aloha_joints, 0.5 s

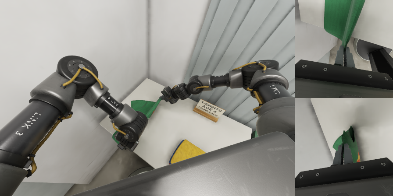R joints 74 47 -112 100 -19 -23 -1, 581 -248 134, 51 33 -80, -62 -51 -60, 4. L joints 89 -18 -130 117 -71 -20 -5, 335 50 136, 22 18 -96, -74 -62 -28, 4. Torso joints 868. Base. Head -15 52. Camera 122 -20 777, 59 -16 -79, -26 -97 0
[1.552, -0.316, -2.267, 2.036, -1.236, -0.349, -0.093, 0.04, 1.296, 0.821, -1.962, 1.742, -0.336, -0.404, -0.025, 0.04, 0.868, 0.000, 0.000, 0.000, -0.259, 0.909]

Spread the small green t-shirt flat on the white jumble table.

[1.427, -0.303, -2.245, 1.957, -1.221, -0.391, -0.166, 0.00, 1.232, 0.864, -1.994, 1.743, -0.274, -0.407, -0.092, 0.00, 0.869, 0.000, 0.000, 0.000, -0.259, 0.909]
